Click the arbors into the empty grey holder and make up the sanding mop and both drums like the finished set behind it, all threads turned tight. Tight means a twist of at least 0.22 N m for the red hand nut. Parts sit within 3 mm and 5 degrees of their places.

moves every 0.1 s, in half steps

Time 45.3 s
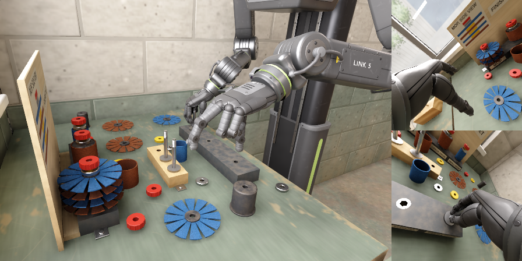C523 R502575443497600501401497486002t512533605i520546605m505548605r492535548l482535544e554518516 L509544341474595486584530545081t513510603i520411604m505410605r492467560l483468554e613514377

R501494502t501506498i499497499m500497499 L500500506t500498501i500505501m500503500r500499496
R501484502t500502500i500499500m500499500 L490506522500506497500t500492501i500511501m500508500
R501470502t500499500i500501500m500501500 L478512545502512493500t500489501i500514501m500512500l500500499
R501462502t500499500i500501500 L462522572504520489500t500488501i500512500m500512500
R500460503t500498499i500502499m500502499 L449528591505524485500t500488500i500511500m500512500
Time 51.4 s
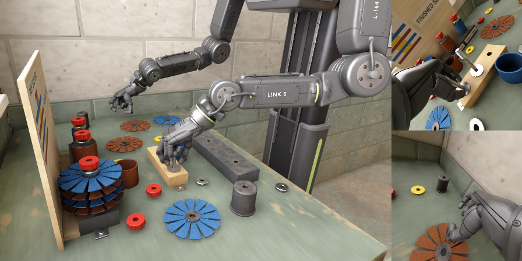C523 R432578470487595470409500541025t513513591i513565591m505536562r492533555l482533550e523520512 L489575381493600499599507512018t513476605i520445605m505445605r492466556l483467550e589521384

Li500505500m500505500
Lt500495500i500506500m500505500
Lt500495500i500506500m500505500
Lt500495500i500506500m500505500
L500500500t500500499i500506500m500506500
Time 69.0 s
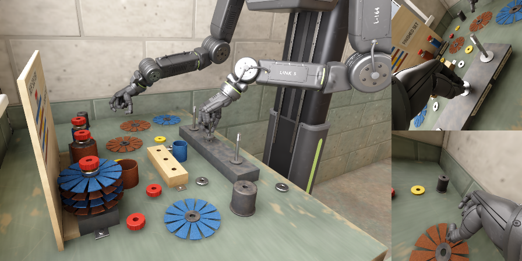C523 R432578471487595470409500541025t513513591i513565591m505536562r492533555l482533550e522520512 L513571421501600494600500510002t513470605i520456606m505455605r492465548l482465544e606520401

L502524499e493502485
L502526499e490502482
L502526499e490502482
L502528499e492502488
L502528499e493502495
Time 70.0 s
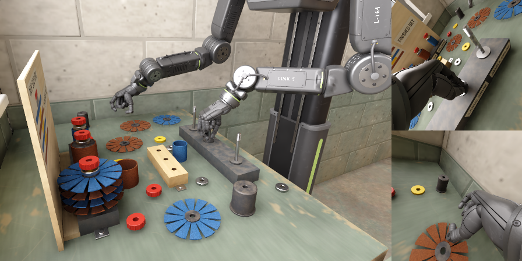C523 R432578471487595470409500541025t513513591i513565591m505536562r492533555l482533550e522520512 L513576422501600495600500510001t514470604i519459605m505455604r492465548l482465544e604521397

L502510496
L502502496
L503492497
L503486497
L503484497
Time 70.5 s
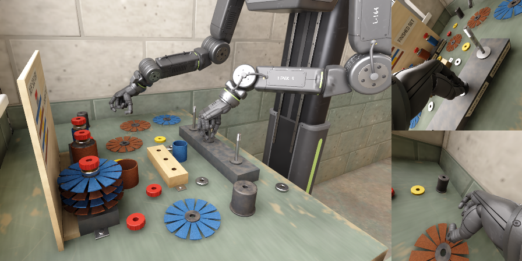C523 R431578471487595470409500541025t513513591i513565591m505536562r492533555l482533550e522520512 L513576422501600495600499510001t514470604i520459605m505455605r492465548l482465544e604521397

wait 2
L502492496
Lt500493498m500505498
hold
R506498498 L502492496t500494498i500502499m500503498
R520498499 L502480496t500498499i500501500m500501499
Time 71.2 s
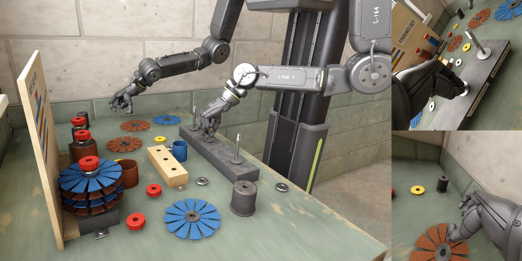C523 R432578471487595470409500541025t513513591i513565591m505536562r492533555l482533550e522520512 L513575422501600494600499510001t514470604i520459605m505454605r492465548l482465544e605521397

R538498502500498500500 L503468497t499500500i500499500m500499500
R561498503 L503460497t500501500i500498501m500498500
R572498504500496500500e554500530 L505458496t500501500i500498501m500497500
R571498503e553498528 L507452486500496503500t500502500i500497501m500497500
R559500502500496500500 L509446471500494506500t500505500i499494500m500494500r500500501l500500501
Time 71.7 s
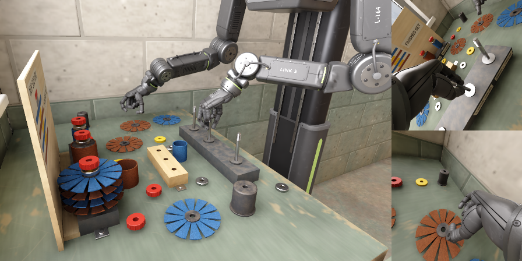C523 R443578471487595470408500540025t513513591i513565591m505536562r492533555l482533550e532520517 L513567421500600495599500510007t514473604i521454607m505451605r492465548l482465544e606520397

R538500502 L518448438498488510500t499511500i498484498m500490500r500502503l500501503
L527452409498484513500t499513500i499480496m500487500e548476449
L533456388497480515500t499509500i499484497r500501504l501502504e558468435
L534458379497480518500t500503500i501494499r500500503e561460433
L534460376497480518500r500499503
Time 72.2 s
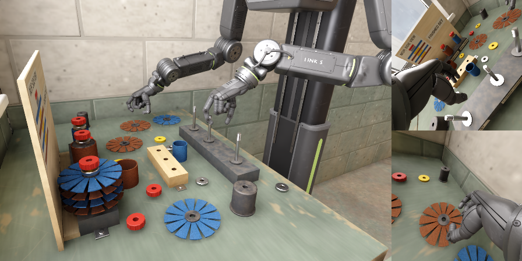C523 R448578471488595470408500539025t513513591i513565591m505536562r492533555l482533550e536520518 L518556401491599493597510522037t513485605i519434605m505437605r492467553l482467548e616515386

L534460379497480518500t500499500r500500502l500500501
L534460379497478518500l500500501
L534460379496478517500
L534460379496478517500
L532460383496480517500
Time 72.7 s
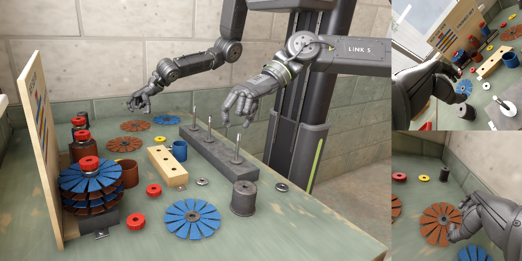C523 R448578471488595470408500539025t513513591i513565591m505536562r492533555l482533550e536520518 L525547374479597489590523537035t513484605i520436605m505437605r492467555l482468550e629503374

L528466397497482515500
L524474420498486513500e529460478
L517484452
hold
L502498496
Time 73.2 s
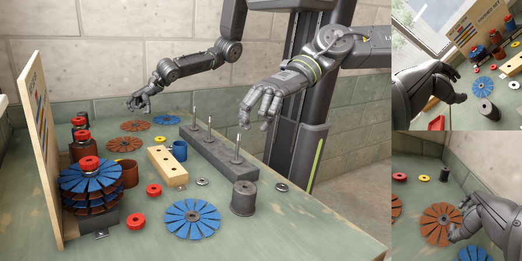C523 R448578471488595470408500539025t513513591i513565591m505536562r492533555l482533550e536520518 L529541358473595486584531544035t513484605i520436605m505437605r492467555l482468550e635495369

hold
L501500502500498500500
hold
hold
R499510496
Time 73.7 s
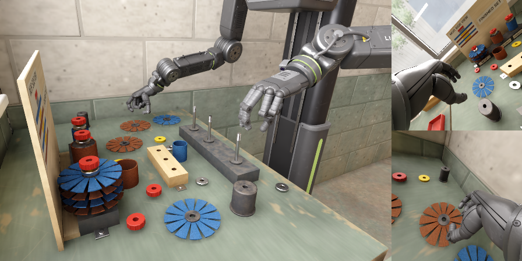C523 R448578471488595470408500539025t513513591i513565591m505536562r492533555l482533550e536520518 L529541358473595486584531545035t513484605i520436605m505437605r492467555l482468550e635495369

R497522490
R494536484
R492542481
R493540482
R494532487
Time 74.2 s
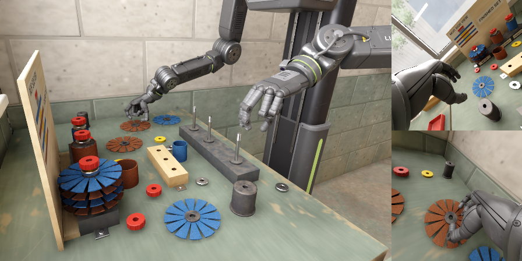C523 R447585468488595470408500539025t513513591i513565591m505536562r492533555l482533550e534521513 L529541358473595486584531545035t513484605i520436605m505437605r492467555l482468550e635495369

R498524494
R499516498
R500508500
hold
hold
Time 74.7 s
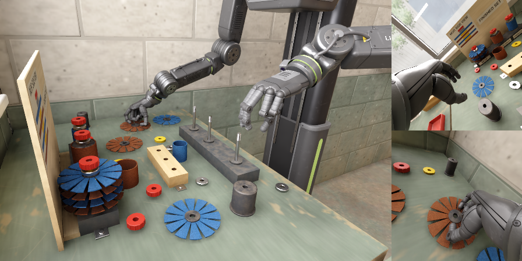C523 R446589467488595470408500539025t513514590i513565591m505536562r492533555l482533550e533522510 L529541358473595486584531545035t513484605i520436605m505437605r492467555l482468550e635495369

hold
Rt501505500i501495500
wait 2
Ri500496501
Ri500496501
Ri500496501
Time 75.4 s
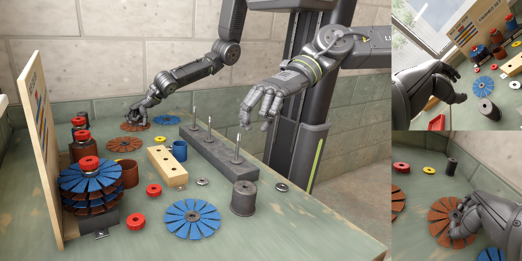C523 R446589467488595470408500539017t514518590i514559591m505536562r492533555l482533550e533522510 L529541358473595486584531545035t513484605i520436605m505437605r492467555l482468550e635495369

Rt500502500i499500500
Ri500498499
Rt500504499i501497499m500500498r500500498l500500498
Rt500503499i501496499m500500497
R501494502t500504499i501495499r500500497
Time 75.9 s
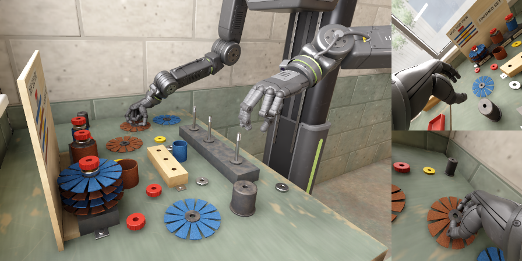C523 R446589467488595470408500539016t514519590i514559591m505537561r492534554l482533549e533522510 L529541358473595486584531545035t513484605i520436605m505437605r492467555l482468550e635495369

R501480502m500500497l501500498
R509464492500494500500i501494499r500500498
R524448479500484500500i500495499m500500497r500500498l501501498
R544442460500472500500t499503499i500496499r500501498e515492540
R563444444500464500500l500501499e517490541
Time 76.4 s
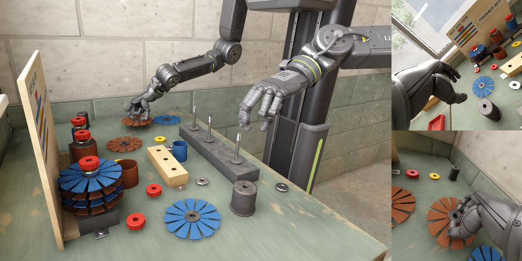C523 R450581463490595469405500531016t514519591i514558592m505537557r492534551l483534546e535521514 L529542358473595486584531545035t513484605i520436605m505437605r492467555l482468550e635495369

R576448432500458500500t500504499i501495498m500501499l500500499e515490537
R581450426498456501500t500504498i501494497m500501498r500501498l500500499e512490532
R583452424497454500500t500505498i501493497l500500498
R583452424499454498500t500506498m500500498
R584452423499454498500t500507497i501492497m500500498r499501498
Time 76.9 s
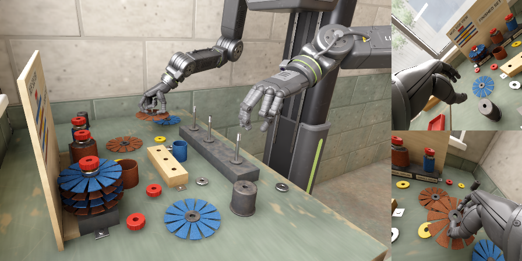C523 R465570449499595468400500502016t514519591i514558592m505538555r492535549l482534544e537519521 L529541358473595486584531545035t513484605i520436605m505437605r492467555l482468550e635495369

R584452423499454498500l500501499
R583452424499454498500
R581452423499454498500
R581452423500456500500
R581452423500456500500e473506478
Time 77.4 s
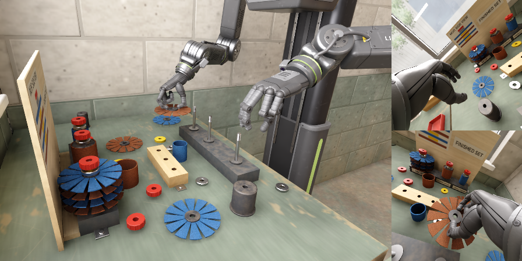C523 R486559430511595470406500465016t514519591i514558592m505538553r491536547l482535543e535519520 L529541358473595486584531545035t513484605i520436605m505437605r492467555l482468550e635495369

R583450422499454498500
R583450422499454498500
R583454422499454498500
R584462420499454498500
R586474419499454498500
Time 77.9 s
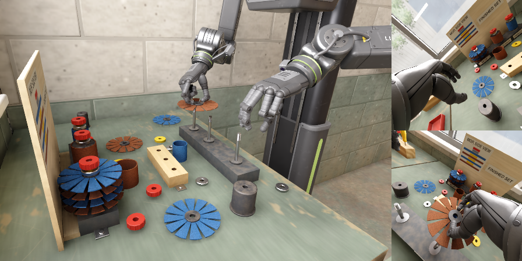C523 R505549412521595476424500435016t514519591i514558592m505538553r491536547l482535543e530521511 L529541358473595486584531545035t513484605i520436605m505437605r492467555l482468550e635495369

R588490418499454498500
R588510418499454498500
R584530420499456498500
R575540431500460500500
R561544445498466501500
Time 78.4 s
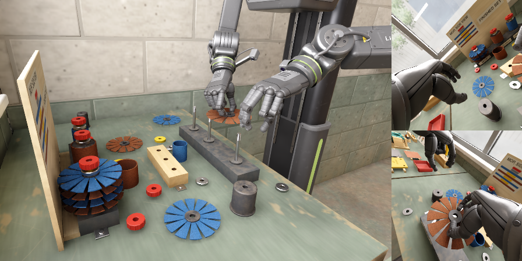C523 R522551396528595483447501415016t514519591i514558592m505538553r491536547l482535543e527523496 L529542357473595486584531545035t513484605i520436605m505437605r492467555l482468550e635495369

R541534462497474500500
R521520482
hold
R501502502t500506498i501493497
R500500503500500500500t500503498i501495498
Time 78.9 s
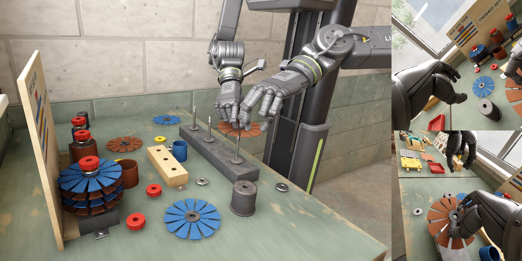C523 R529556390530595487460500408016t514519591i514558592m505538553r491536547l482535543e526522492 L529542358473595486584531545035t513484605i520436605m505437605r492467555l482468550e635495369

Ri501496499m500500501r500500501l500499501
R501502502m500500502r500500502
R501506502t499502499l501499502
R500510503m500500502r500499501
R500512503
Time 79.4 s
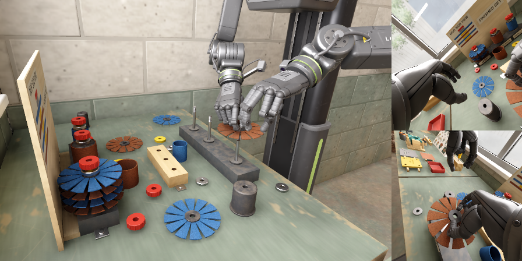C523 R529557390530595487460500408016t514519591i514558592m505537555r491535549l482534545e526522492 L529542357473595486584531545035t513484605i520436605m505437605r492467555l482468550e635495369

R500514503
R500516503
R500518503
R500520503
R501530502
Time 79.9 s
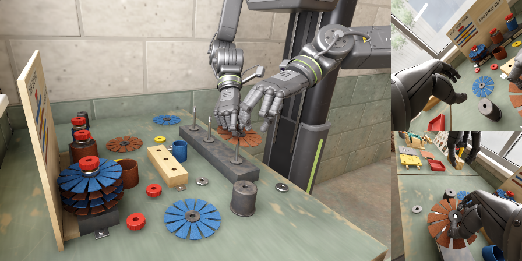C523 R529561390530595487460500408016t513519591i514558592m505537556r491535549l482534545e527523492 L529542357473595486584531545035t513484605i520436605m505437605r492467555l482468550e635495369

R501540502
R501552502
R501560502500500500500
R501560502
R501550502t501503499i500495498
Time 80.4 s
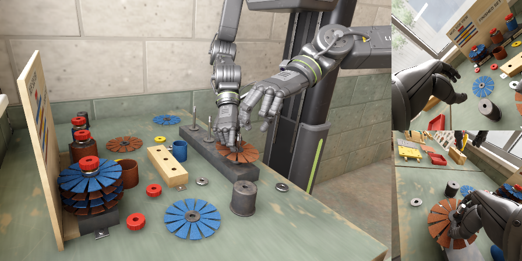C523 R529573390530595487460500408016t513519591i514558592m505537556r491535549l482534545e527523491 L529542358473595486584531545035t513484605i520436605m505437605r492467555l482468550e635495369

R501536502t502504498i501494497
R501526502m500500499r500501499l500501499
R501516502m500500498
R501508502
Rt500506498i501493497r500500499l500500499
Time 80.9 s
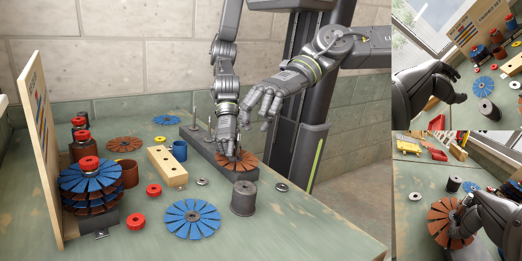C523 R529579390530595487460500408016t514519591i514558591m505538554r491536549l482535544e528523490 L529542358473595486584531545035t513484605i520436605m505437605r492467555l482468550e635495369

Rm500500499
Rt500507498r500501499
Ri501492498r500501499
Lt500501500i500499501
Ri501492497 Lt500506501i499493502m499508496
Lt500515501i496484501m499519483
Lt500522499i495479498m500525467
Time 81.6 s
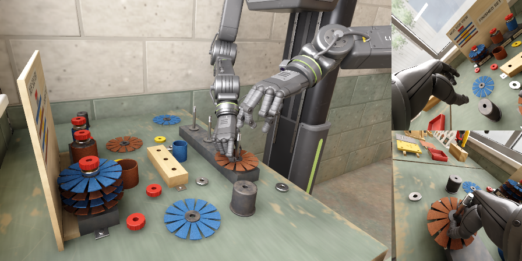C523 R529579390530595487460500408016t514519591i514558592m505537553r492536547l482535543e528523490 L529542358473595486584531545040t513490606i519428607m505446600r492467555l482468550e635495369

Lt500520498i495483497m501517463
Li496490498m501507478
Lm500501490
Lm500500496
hold
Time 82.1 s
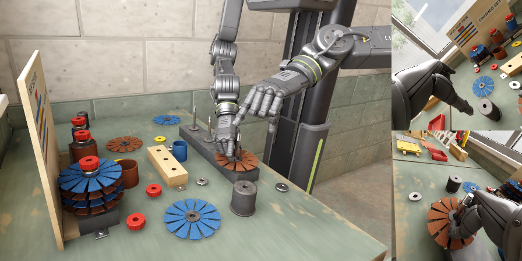C523 R529579390530595487460500408016t514519591i514558592m505537553r492536547l482535543e528523490 L529542358473595486584531545060t513510603i513412604m505463563r492467555l482468550e635495369

R501494502t500504499i501496499 Lt500492500i500505501
R501480502t500501500i500499500e493498504 Lt500488497i500510497
R500460506500506500500t500499500i500501500 Lt500486490i500512491
R498438513500516500500t500498500i500502500 Lt500487487i500509489
R491430526500528500500t500497500i500503500 L500498503t500493492i500506491
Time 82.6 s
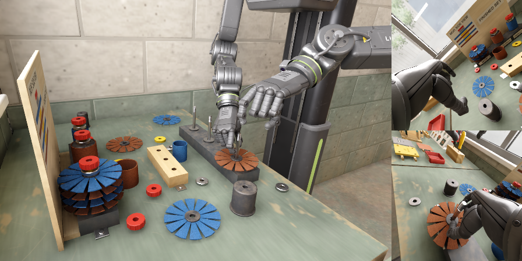C523 R528571391529595486455500411018t514518591i514559592m505537553r492536547l482535543e528523492 L529542357473595486584531545034t513492594i513428596m505463562r492467555l482468550e635495369

R481428542500538500500t499494500i499507500m500499504r500498502l500500501 Lt500497499i500503500m500500499
R471440562500544500500m500500505r500499502l501498504 L492504512502504499500t500501499i500501498m500500501
R464456575500546500500m500500505r500498505l500499503 L481512530502510496500t500500499i500499499m500500501
R458472583500546500500t500499499m500500505r500499503 L462522551505518493500t500497498i500503498m500500499r500499499l500499499
R456484587501546502500m500499504l500500501 L446532569506526492500t500499498i500500497m500500499r500500501l500500501
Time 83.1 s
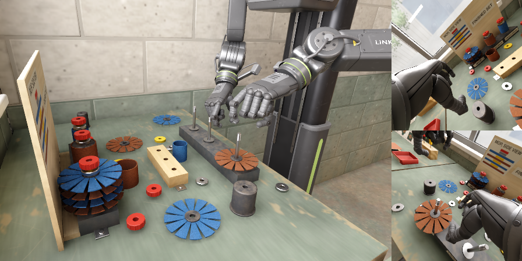C523 R522560403524594477431500428026t513512591i513566592m505537559r492534551l481534546e540523504 L526544362474596488587529541032t513491592i513430594m505463562r492466555l482467549e631497368

R456490587501546502500r500500502l500500501e547488562 L435538584509532489500t500499500i500501500l500500501
R456492587501546502500 L430542591509534489500t500497500i500502500m500500499r500500499l500500499
R456492587500546500500m500500501l500500501 L429544592511536488500t500501500i499500500m500500501r499500500l501500500
R457492589500546500500r500500502l501500501 L427544593511536488500t500498499i500503498m500500499r500500499l500500499
R457492589501546502500l501500501 L427544593511536488500t500498499i500503498m500500497r500500498l500500498
